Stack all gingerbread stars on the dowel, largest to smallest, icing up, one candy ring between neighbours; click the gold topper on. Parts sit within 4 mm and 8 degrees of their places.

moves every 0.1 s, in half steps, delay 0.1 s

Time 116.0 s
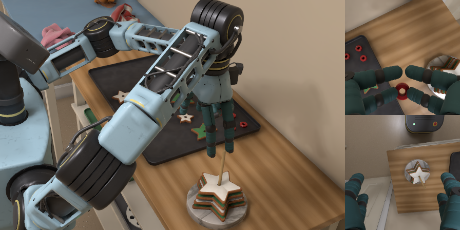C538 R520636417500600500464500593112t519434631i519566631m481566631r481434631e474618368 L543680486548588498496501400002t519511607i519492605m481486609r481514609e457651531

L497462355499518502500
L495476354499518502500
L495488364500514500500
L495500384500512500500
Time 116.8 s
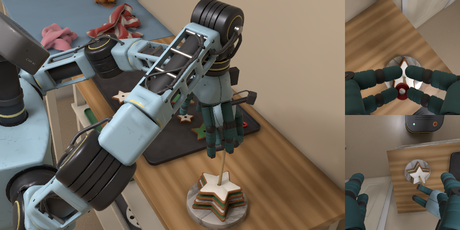C538 R520636417500600500464500593112t519434631i519566631m481566631r481434631e474618368 L543674447545589491480500402002t519511607i519492605m481486609r481514609e462647500

hold
L497500500
hold
hold
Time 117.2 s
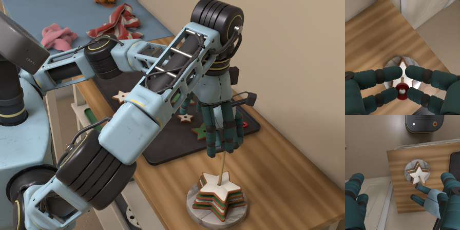C538 R520636417500600500464500593112t519434631i519566631m481566631r481434631e474618368 L543674447546589491480500402002t519511607i519492605m481486609r481514609e462647500

hold
L496504502
L496510502
L497514500
L497514500
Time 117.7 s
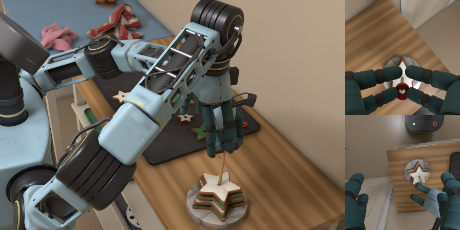C538 R520636417500600500464500593112t519434631i519566631m481566631r481434631e474618368 L543675446546589491480500402002t519511607i519492605m481486609r481514609e462648500

L497514500
L496514502
L496514502
L496514502
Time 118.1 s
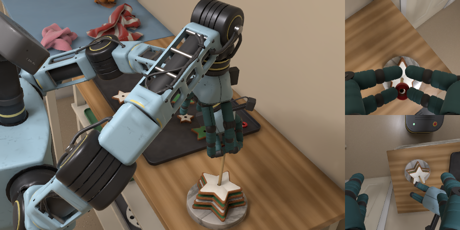C538 R520636417500600500464500593112t519434631i519566631m481566631r481434631e474618368 L543677446546588491480500402002t519511607i519492605m481486609r481514609e463649501

L496514502
L497514500
hold
hold
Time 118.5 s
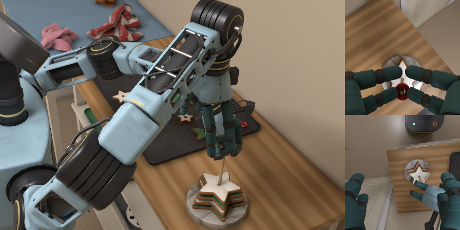C538 R520636417500600500464500593112t519434631i519566631m481566631r481434631e474618368 L543680446546589491480500402002t519511607i519492605m481486609r481514609e463649502

hold
hold
hold
L496512502498500493500
L496526502496500485500
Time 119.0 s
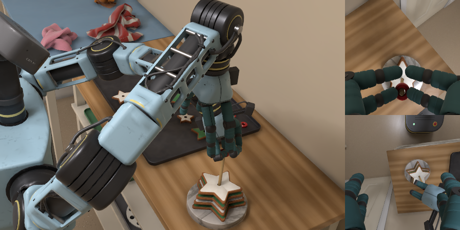C538 R520636417500600500464500593112t519434631i519566631m481566631r481434631e474618368 L543680446546588491480500402002t519511607i519492605m481486609r481514609e463650502

L495546504495500474500
L493560502494500465500
L490568503492500461500
L489572502490502460500
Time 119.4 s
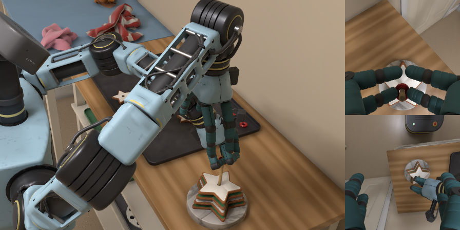C538 R520636417500600500464500593112t519434631i519566631m481566631r481434631e474618368 L543687447558581489481501402002t519511607i519492605m481486609r481514608e463652511

L489574502490502460500
L487572500489502462500e497524543
L487564500492502471500
L490556500
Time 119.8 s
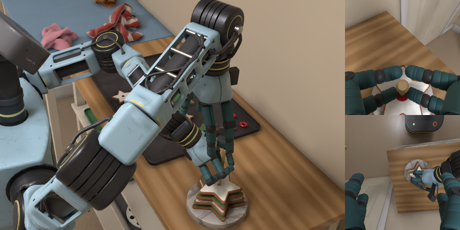C538 R520636417500600500464500593112t519434631i519566631m481566631r481434631e474618368 L542698447574565486481500402002t519511607i519492605m481486609r481514608e463655520

L493536500499502492500
hold
hold
hold
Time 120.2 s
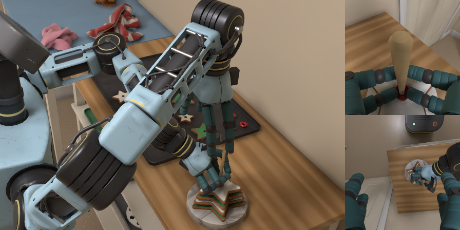C538 R520636417500600500464500593112t519434631i519566631m481566631r481434631e474618368 L542704447578561484480500402002t519511607i519492605m481486609r481514608e463658522

hold
hold
L485480504
L468460509t500504506i500496507m500502503r500498503
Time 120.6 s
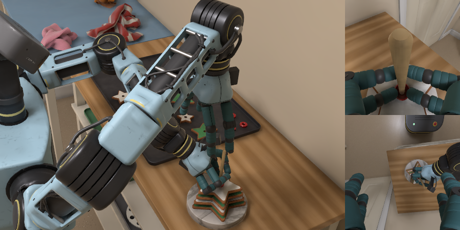C538 R520636417500600500464500593112t519434631i519566631m481566631r481434631e474618368 L542704447578561484480501402002t519511607i519492605m481486609r481513608e463658522

L433450525498500499500t500517518i500482519m500488515r500513516
L407456547498502499500t500530522i500472522m500478519r500523519
L410476582498504499500t500525516i500470518m500474517r500527517
L430494615498506499500i500477510m500480510r500520510
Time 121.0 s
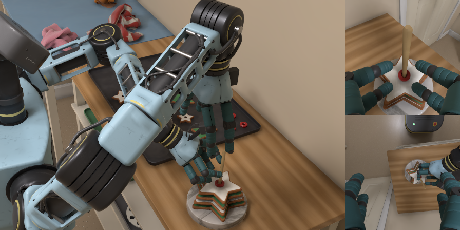C538 R520636417500600500464500593112t519434631i519566631m481566631r481434631e474618368 L532697451578560483479500402041t519532627i519474624m481473624r481527624e460654528

L455510639500506500500t500508502m500487504r500513504e417506623
L469518650501508498500
L475522652500508497500
L477522653500508497500
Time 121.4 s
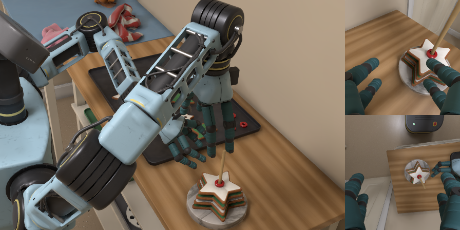C538 R520636417500600500464500593112t519434631i519566631m481566631r481434631e474618368 L525698472578559480475500403070t519543630i519457631m481457631r481543630e448654547

L479524654500508497500
L481524654500508497500e378528575
L481524654500510497500e376524561
L480522653498510496500e379520547
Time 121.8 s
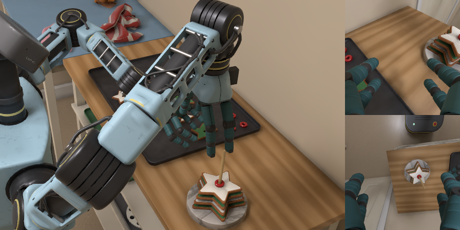C538 R520636417500600500464500593112t519434631i519566631m481566631r481434631e474618368 L522703496578558476470500404071t519544630i519457631m481457631r481544630e429660563

L480520653498508496500
L481520651498508496500
L483522652498508496500
L483522652500508497500
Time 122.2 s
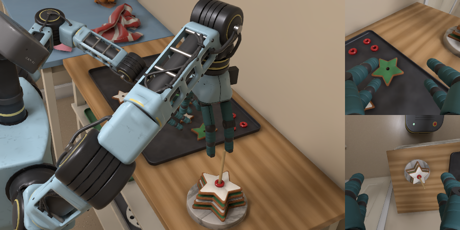C538 R520636417500600500464500593112t519434631i519566631m481566631r481434631e474618368 L519706520578556471465499406071t519544630i519456631m481456631r481544630e410663570

L484522654501508496500
L483522652501508496500
L481522651501508496500
L481520648500508497500
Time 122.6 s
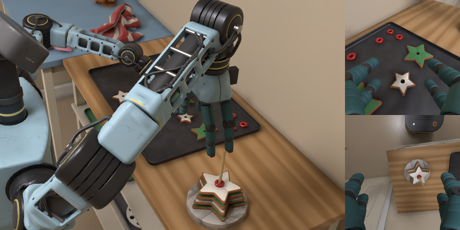C538 R520636417500600500464500593112t519434631i519566631m481566631r481434631e474618368 L516710544577555467461500408071t519544630i519456631m481456631r481544630e399669571

L483518632500506497500
L486514608500504497500
L491508568
L495504536
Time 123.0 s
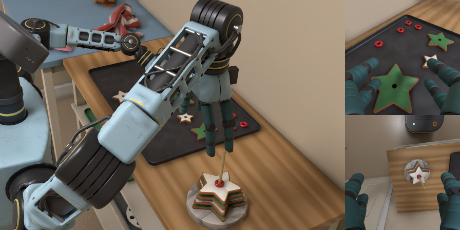C538 R520636417500600500464500593112t519434631i519566631m481566631r481434631e474618368 L514713564577553464458499409071t519544630i519456631m481456631r481544630e396673572

L499500512501500498500
hold
hold
hold
L498518499
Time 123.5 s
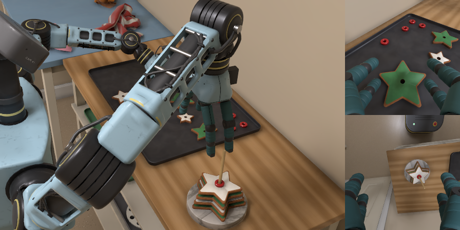C538 R520636417500600500464500593112t519434631i519566631m481566631r481434631e474618368 L514713567577553464458500409071t519544630i519456631m481456631r481544630e397673572

L498534499
L498544499
L498540499
L498526499
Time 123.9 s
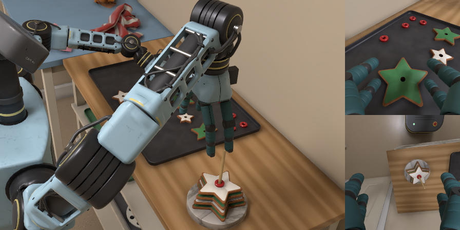C538 R520636417500600500464500593112t519434631i519566631m481566631r481434631e474618368 L514717567577553464458500409071t519544630i519456631m481456631r481544630e397674572

hold
hold
hold
hold
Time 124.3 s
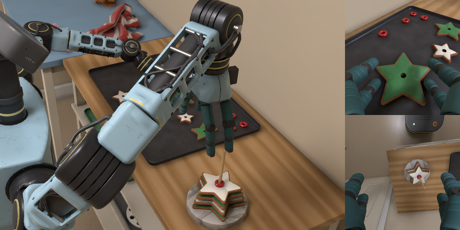C538 R520636417500600500464500593112t519434631i519566631m481566631r481434631e474618368 L514721567577553464458500409071t519544630i519456631m481456631r481544630e398675572

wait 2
Lm500502501r500488501
Lm500515500r500487501
Lr500485500
Lr500485499
Lr500484498
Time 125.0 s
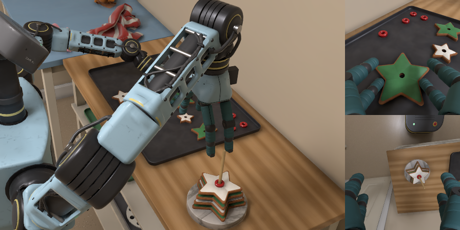C538 R520636417500600500464500593112t519434631i519566631m481566631r481434631e474618368 L514721567577553464458500409071t519544630i519456631m481463631r481535631e398675572

Lr500483497
hold
Lr500483497
hold
hold
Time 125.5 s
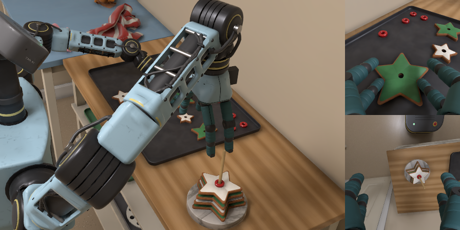C538 R520636417500600500464500593112t519434631i519566631m481566631r481434631e474618368 L514721567577553464458500409071t519544630i519456631m481461631r481532631e398675572

L501478498e502488501
L501452498
L502412497
L500382497500498500500
L499362494500496500500
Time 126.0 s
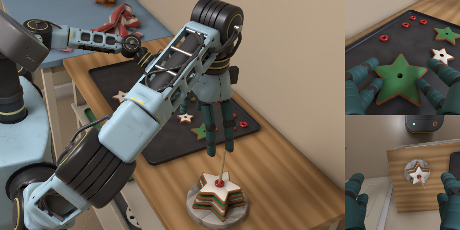C538 R520636417500600500464500593112t519434631i519566631m481566631r481434631e474618368 L514715567577553464458500409071t519544630i519456631m481460631r481530631e397673572

L498356489500494500500
L505366461500494500500
L510386430500494500500
L517414395500494500500e512468497
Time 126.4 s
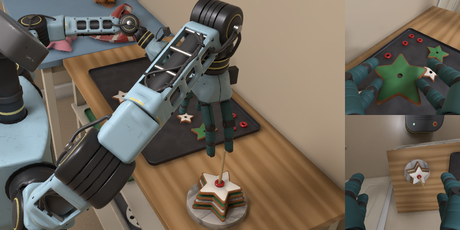C538 R520636417500600500464500593112t519434631i519566631m481566631r481434631e474618368 L514694566578553466460500408071t519544630i519456631m481460631r481530631e396669571

L521440373500492500500e521466496
L522458358e529462495
L522468351500494497500
L522470351498494499500
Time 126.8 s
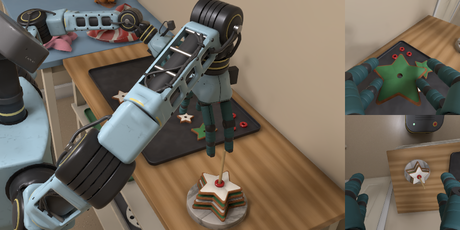C538 R520636417500600500464500593112t519434631i519566631m481566631r481434631e474618368 L518682548579554470464500407071t519544630i519456631m481460631r481530631e398664571

L522472351498492499500
L522470351498492499500
L522472351498492499500
L522472351498492499500e585436461
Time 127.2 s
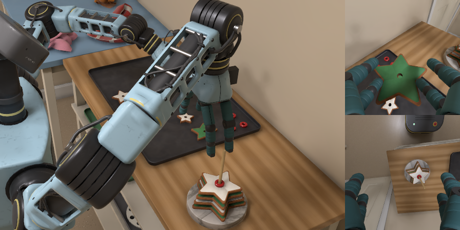C538 R520636417500600500464500593112t519434631i519566631m481566631r481434631e474618368 L522678525580553473468500405071t519544630i519456631m481460631r481530631e407657569

L522472351e589432449
L522470351500494500500
L522472351500492500500
L521470353
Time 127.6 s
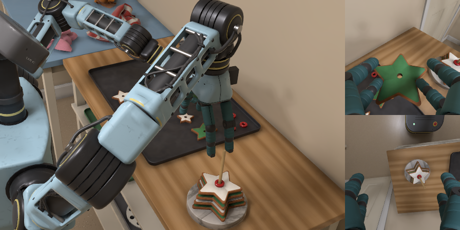C538 R520636417500600500464500593112t519434631i519566631m481566631r481434631e474618368 L526674502581553476472500404071t519544630i519456631m481460631r481530631e420646562

L521472353500492497500
L521476353500494497500e588452401
L522482351500494497500e583456390
L524490353498494499500
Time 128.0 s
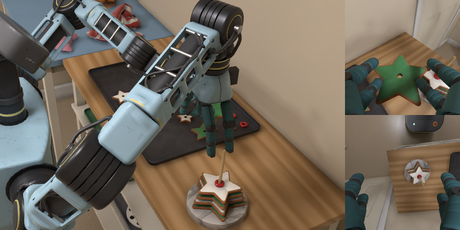C538 R520636417500600500464500593112t519434631i519566631m481566631r481434631e474618368 L530670479582553480476500403071t519544630i519456631m481460631r481530631e435638549

L523498357498494499500
L517502375
L513504400498496499500
L507504438
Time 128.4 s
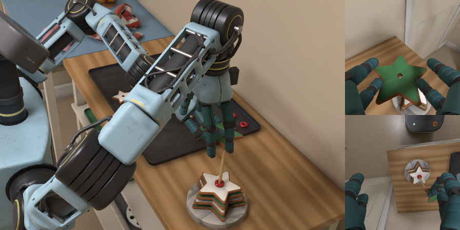C538 R520636417500600500464500593112t519434631i519566631m481566631r481434631e474618368 L534669456583553482479500402071t519544630i519456631m481460631r481530631e447633530

hold
hold
hold
L497498500
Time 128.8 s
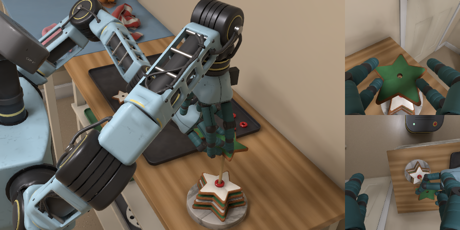C538 R520636417500600500464500593112t519434631i519566631m481566631r481434631e474618368 L535669448583553483480500402071t519544630i519456631m481460631r481530631e450633523

hold
hold
L496502499501500498500
L494504498
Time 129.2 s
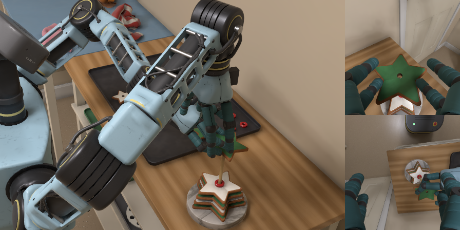C538 R520636417500600500464500593112t519434631i519566631m481566631r481434631e474618368 L535669448583553483480500402071t519544630i519456631m481460631r481530631e451633523

L494508495
L494508495
L495510496
L496510499
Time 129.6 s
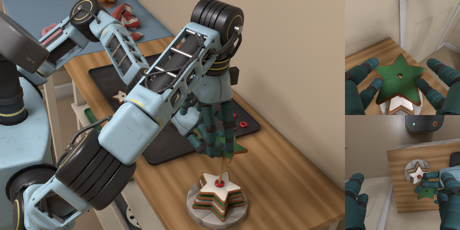C538 R520636417500600500464500593112t519434631i519566631m481566631r481434631e474618368 L535671447583553483480500402071t519544630i519456631m481460631r481530631e451633523

L497510500
L497512500
L497512500
L497512500
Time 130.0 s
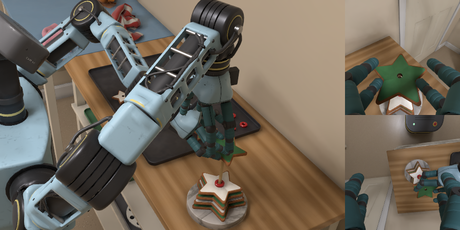C538 R520636417500600500464500593112t519434631i519566631m481566631r481434631e474618368 L535672447583553483480500402071t519544630i519456631m481460631r481530631e451634523

hold
hold
hold
hold
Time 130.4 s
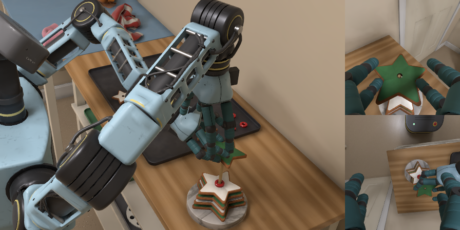C538 R520636417500600500464500593112t519434631i519566631m481566631r481434631e474618368 L535674447583553483480500402071t519544630i519456631m481460631r481530631e452634523

L496514502
L496534502e506508499
L496562502e512516497
L497584500
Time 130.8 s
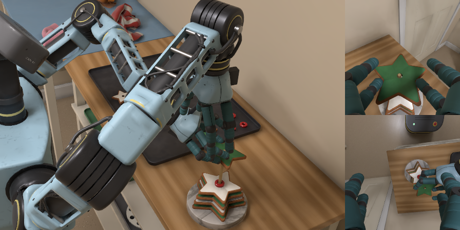C538 R520636417500600500464500593112t519434631i519566631m481566631r481434631e474618368 L535675447583553483480500402071t519544630i519456631m481460631r481530631e452635523

L497600500
L497604500
L496590502499500502500
L496572502
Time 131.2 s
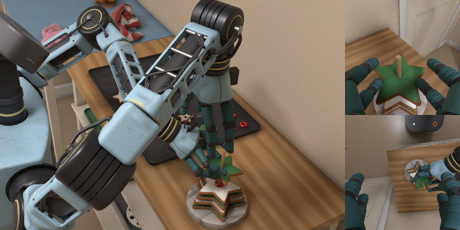C538 R520636417500600500464500593112t519434631i519566631m481566631r481434631e474618368 L535690447583553483480500402071t519544630i519456631m481460631r481530631e456640522

L496544502
hold
hold
hold
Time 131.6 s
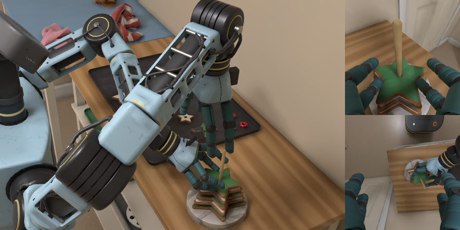C538 R520636417500600500464500593112t519434631i519566631m481566631r481434631e474618368 L535699447583553483480500402071t519544630i519456631m481460631r481530631e458644522

L497500500
hold
Lm500509500r500501500
Lm500503500
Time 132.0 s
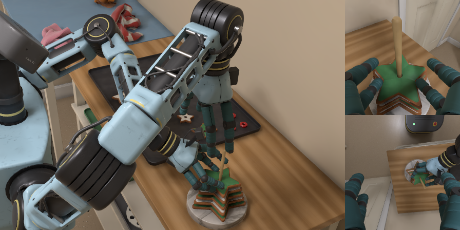C538 R520636417500600500464500593112t519434631i519566631m481566631r481434631e474618368 L535700447583553483480500402071t519544630i519456631m481460631r481530631e458644522

Lt500501500i500499500m500499500
Lt500504501i500496500m500496500r500502501
Lt500506500i500494500m500494500r500504501
Lt500514500i500484500m500481500r500521501
